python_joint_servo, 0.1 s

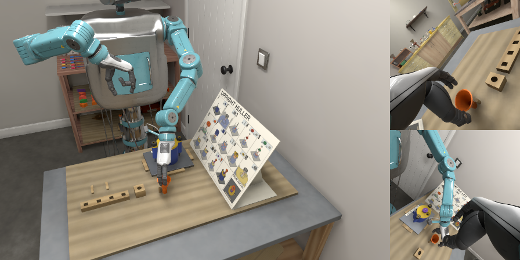R joints 101 27 -77 68 118 -82 -46, 520 -96 450, 0 0 -100, 0 100 0, 25, tips 15 19 124, 15 75 125, 6 43 74. L joints 78 3 -109 49 61 -36 49, 607 3 111, -1 0 -100, -94 34 1, 72, tips 15 -3 124, 24 -90 126, 7 -91 125. Torso joints 413. Base. Camera 1429 -211 881, -77 32 -55, 38 93 1
right.servo_j([1.768, 0.478, -1.346, 1.185, 2.053, -1.437, -0.807])
right.gripper.move(0.025)
right.move_thumb(0.015, 0.019, 0.124)
right.move_index(0.015, 0.075, 0.125)
right.move_middle(0.006, 0.043, 0.074)
left.servo_j([1.356, 0.044, -1.900, 0.863, 1.058, -0.627, 0.859])
left.gripper.move(0.072)
left.move_thumb(0.015, -0.003, 0.124)
left.move_index(0.024, -0.090, 0.126)
left.move_middle(0.007, -0.091, 0.125)
torso.move(0.413)
base.move(0.000, 0.000, 0.000)

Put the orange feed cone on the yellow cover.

left.servo_j([1.352, 0.041, -1.901, 0.856, 1.052, -0.621, 0.859])
left.gripper.move(0.073)
left.move_thumb(0.015, -0.004, 0.124)
left.move_index(0.024, -0.091, 0.126)
